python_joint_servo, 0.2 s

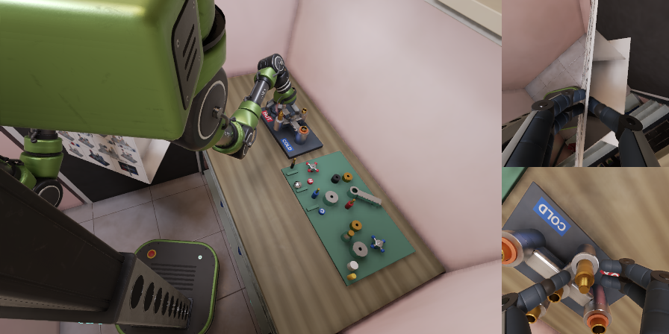R joints 19 29 73 -41 -95 -104, 593 -472 945, -2 -2 -100, 20 98 -2, 37, tips 0 -27 129, 12 27 130, -12 27 131. L joints -8 -4 142 -5 -103 160, 406 223 1072, -4 29 -96, 94 -32 -13, 0, tips 0 7 144, 12 -6 146, -12 -7 146. Torso joints 702. Base. Camera -175 -321 1671, 56 -4 -82, 5 -100 8
right.servo_j([0.324, 0.505, 1.276, -0.717, -1.659, -1.808])
right.gripper.move(0.037)
right.move_thumb(0.000, -0.027, 0.129)
right.move_index(0.012, 0.027, 0.130)
right.move_middle(-0.012, 0.027, 0.131)
left.servo_j([-0.142, -0.076, 2.482, -0.094, -1.797, 2.791])
left.gripper.move(0.000)
left.move_thumb(0.000, 0.007, 0.144)
left.move_index(0.012, -0.006, 0.146)
left.move_middle(-0.012, -0.007, 0.146)
torso.move(0.702)
base.move(0.000, 0.000, 0.000)

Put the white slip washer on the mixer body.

right.servo_j([0.323, 0.512, 1.310, -0.720, -1.691, -1.834])
right.move_thumb(0.000, -0.028, 0.129)
left.servo_j([-0.143, -0.074, 2.484, -0.095, -1.799, 2.792])
left.move_thumb(0.000, -0.019, 0.129)
left.move_index(0.012, 0.016, 0.133)
left.move_middle(-0.012, 0.015, 0.134)
